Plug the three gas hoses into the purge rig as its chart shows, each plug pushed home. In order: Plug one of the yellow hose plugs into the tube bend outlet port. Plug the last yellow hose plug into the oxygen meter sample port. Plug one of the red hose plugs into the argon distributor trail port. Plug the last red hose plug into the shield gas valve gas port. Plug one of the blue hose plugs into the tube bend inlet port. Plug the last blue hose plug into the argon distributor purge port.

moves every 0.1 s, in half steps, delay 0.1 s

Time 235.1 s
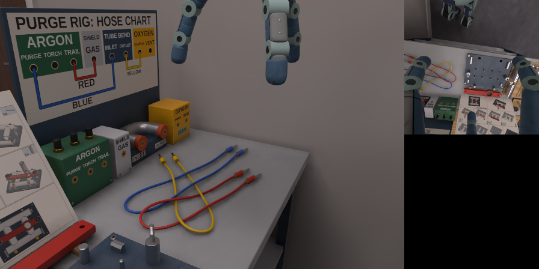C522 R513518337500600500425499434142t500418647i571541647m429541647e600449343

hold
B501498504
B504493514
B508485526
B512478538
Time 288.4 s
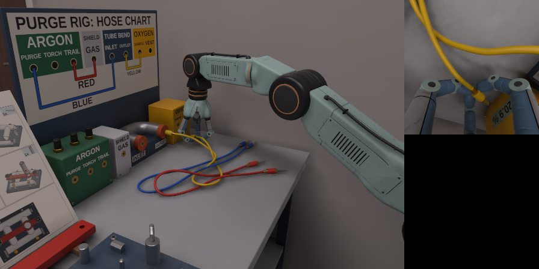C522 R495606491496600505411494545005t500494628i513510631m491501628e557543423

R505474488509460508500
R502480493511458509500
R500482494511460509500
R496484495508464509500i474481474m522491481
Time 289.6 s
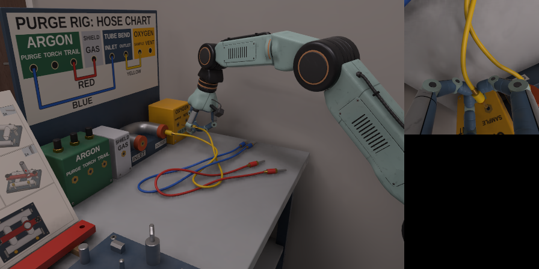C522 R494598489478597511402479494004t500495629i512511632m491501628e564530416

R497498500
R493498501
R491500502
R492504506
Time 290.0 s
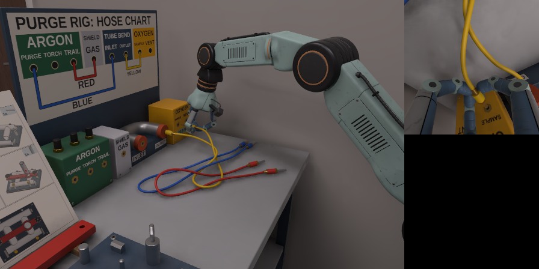C522 R493598489478597511402479494004t500495629i512511632m491501628e563531416

R492504506
R491504508
R492502506
hold
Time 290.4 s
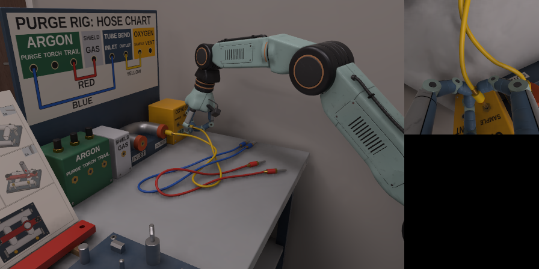C522 R491598490479597511402479494004t500495629i512511632m491501628e562534418

hold
hold
hold
R498498504500496503500
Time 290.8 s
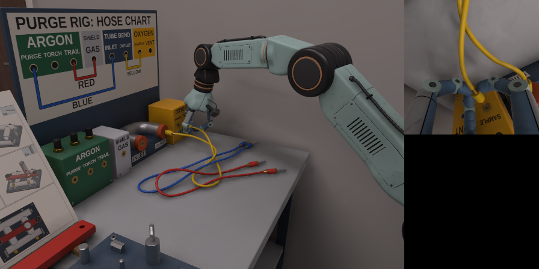C522 R491598491478597511402479494004t500495629i512511632m491501628e562534418

R498498507501492507500
R498500507505492512500
R494500505507492515500
R491498505507494518500
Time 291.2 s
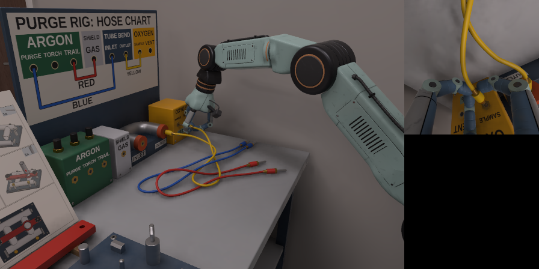C522 R490598492470595513405472488004t500495629i512511632m491501628e564531417

R491498505507496518500
R493496504508498519500
R490498503508500519500
R488498505508500519500
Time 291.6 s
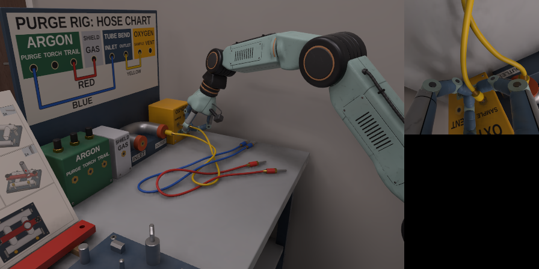C522 R488598493459590517409461485004t500495629i512510632m491501628e567528415

R487498506507500518500
R482496507507500518500
R478496508506498516500
R480496507506498510500
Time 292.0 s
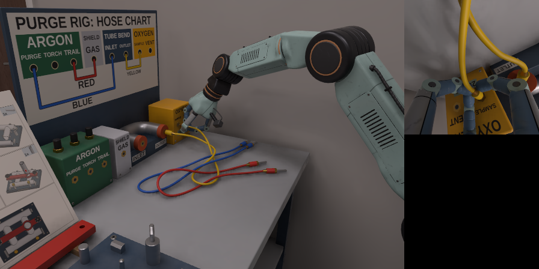C522 R486598494448583521414451482004t500494629i512508632m491500628e569525413

R478496508504500505500
hold
hold
R490496501
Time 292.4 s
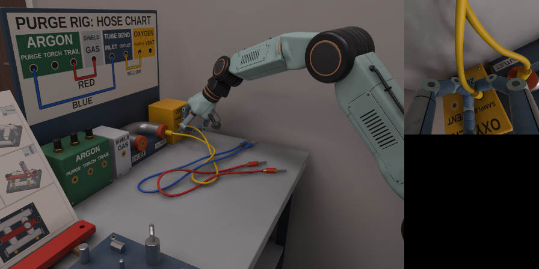C522 R484598495446581523416449481004t500493629i513507632m491499628e569525413

hold
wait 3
R490496501500500503500
R488496502502500506500
R488496502504500507500
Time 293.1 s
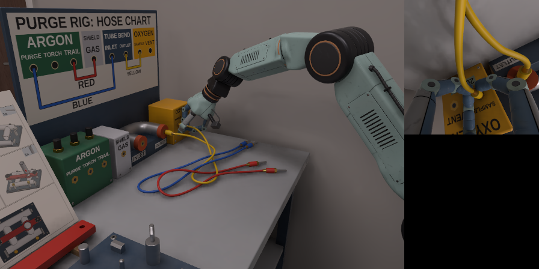C522 R484598495445580523416448482004t500493629i513507632m491499628e569526414

R488496502502500506500
hold
R493496501501498502500
hold
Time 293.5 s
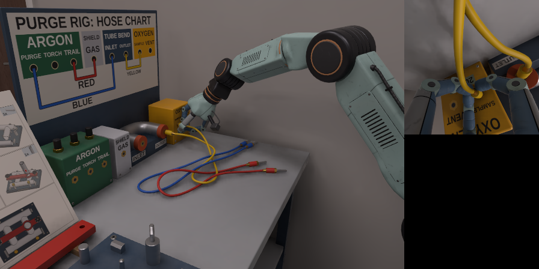C522 R483598496442578524418445481004t500493628i513507632m491499628e569525413

hold
R492496499
hold
R490496501501500502500
R490496501501500504500
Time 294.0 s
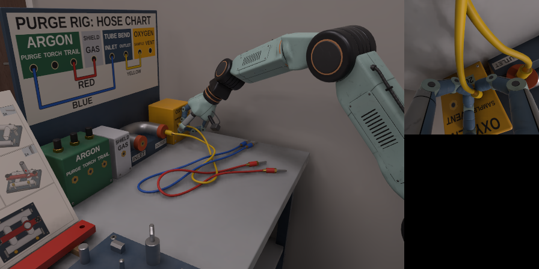C522 R483598496442578524419445480004t500493628i513507632m491499628e569525413

R488496502502500506500
R488496502502498506500
R488496502502498506500
hold
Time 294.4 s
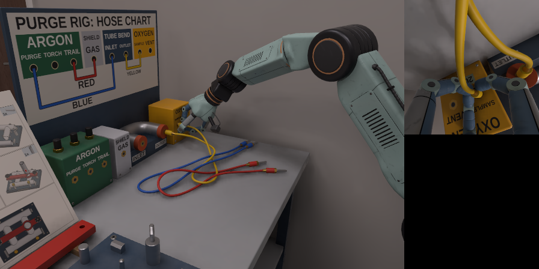C522 R483598496439575525421442479004t500493628i513507632m491499628e570524413

hold
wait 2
R493496501t500510494i483491487m513496490
R496498498t500501499i498499499m502499499
R499500498500502500500t500498500i501500500m499501500
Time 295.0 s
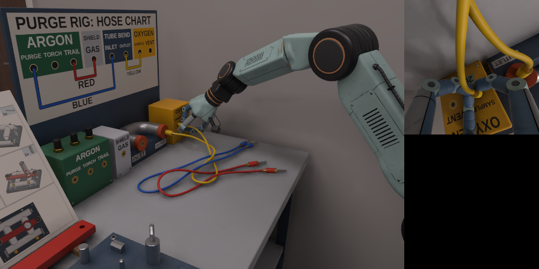C522 R483598496438574526421442479004t500493629i513507632m491499628e570524413

R503500497t500496500i503501499m497502500
R505500496t500491501i507504499m492507501
R506500495t500486502i511507499m486512503
R507498496t500487503i509506500m486514504
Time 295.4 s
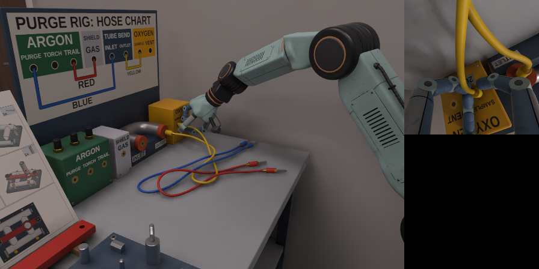C522 R483598496438574526421442480013t500488629i516508633m487501629e571523412

R509494495t500491502i504503500m492508503
R512482493496500493500i500501500m494508503
R518468490493498485500m497506502
R521460485491498476500m500502500
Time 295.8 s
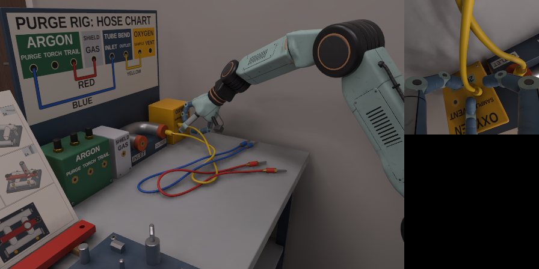C522 R486596494440575526420443480038t500475632i524513632m476512632e572522410

R523458484488500471500t500499500m502499500
R520460483486500468500
R517462483486500468500
R512472487489502475500
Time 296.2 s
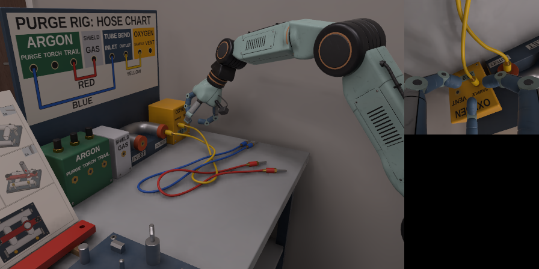C522 R491587490455588518411458484038t500474632i524514632m476514633e571522410

R508482491493502482500
R505492496
hold
hold
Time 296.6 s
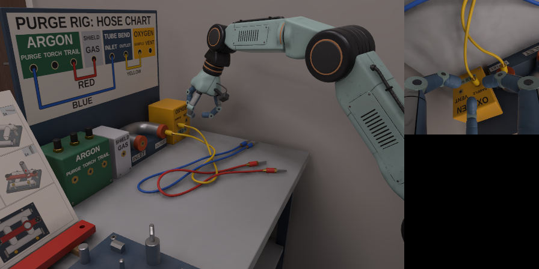C522 R493583488468594514406470487038t500473632i524514632m477514633e569525412

hold
R509502489496504493500
R525506477494514487500
R545510460490530482500
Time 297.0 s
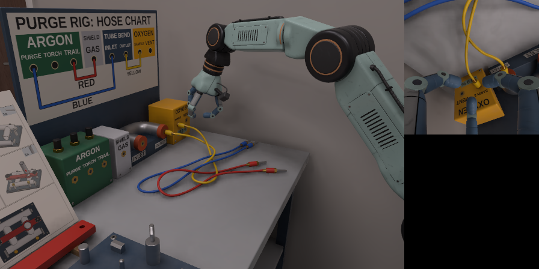C522 R495584487472595513404473490038t500473632i524514632m477514633e569525412

R561510449488544479500
R563508447486556480500
R561508449487564485500
R558506451488566489500
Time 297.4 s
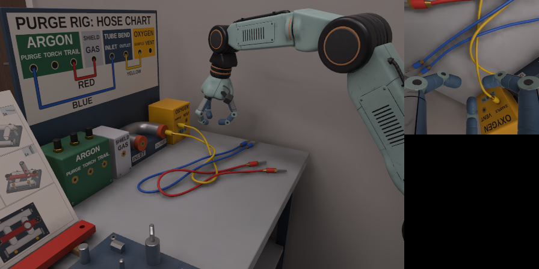C522 R509586475490599510406487532038t500473632i523514632m477514633e573517403

R557504452491566492500
R556506455491566495500
R556508455491566495500
R556516455489566496500
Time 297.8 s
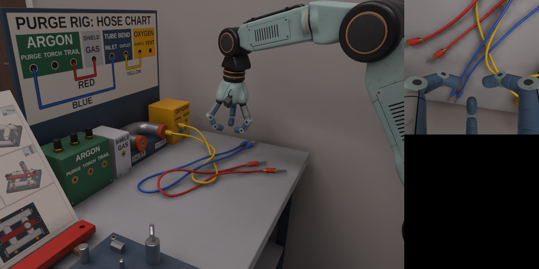C522 R521587466498600507429493570038t500473632i523514632m477514633e578513397

R555530454490564498500
R546556461492548499500
R535576470494530500500
R521568482497516500500
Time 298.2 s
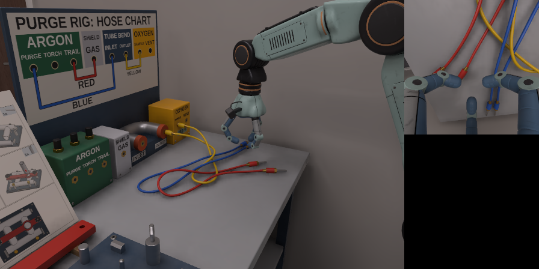C522 R532597457500600501463500593038t500473632i523514632m477514633e583509391

R511544491
R503522497
R500506500
hold
